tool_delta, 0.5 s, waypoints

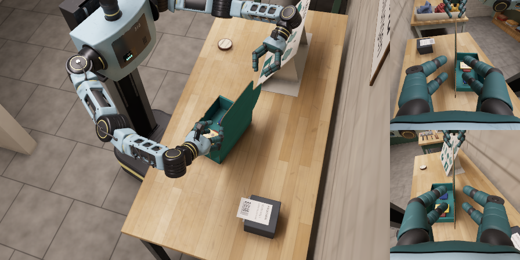R -39 1008 641, 52 42 74, 81 4 -59, 27, tips 19 -22 131, 19 22 131, -19 22 131, -19 -22 131. L 144 1006 897, -54 43 -73, -81 -3 58, 28, tips 19 22 131, 19 -22 131, -19 -22 130, -19 22 131. Base. Camera 2119, -9 84 54, 99 10 0

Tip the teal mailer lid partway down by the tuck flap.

R501497567500500500484t500509499i500490499m500490499r500510499 L499502567500500500485t500493501i500508500m500507500r500493500 B500500500
